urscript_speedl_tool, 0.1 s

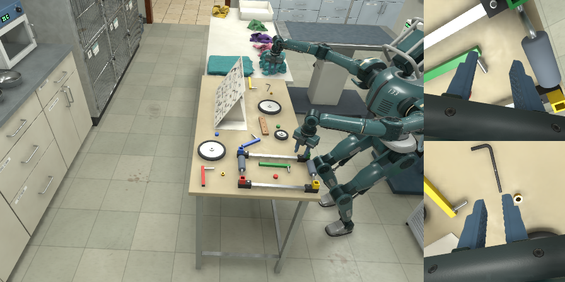R 435 927 1792, -1 100 0, 92 1 -38, 20. L 467 959 1034, -1 100 0, 72 1 -69, 39. Base. Camera 1882, 2 66 75, 100 -4 0

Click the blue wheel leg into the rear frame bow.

speedl(in_tool([0.000, 0.000, 0.000, 0.00, 0.00, 0.00]), a=5) # right
rq_move(210) # right
speedl(in_tool([0.000, 0.000, 0.000, 0.00, 0.00, 0.00]), a=5) # left
rq_move(165) # left
set_base([0.198, -0.025, -0.27])
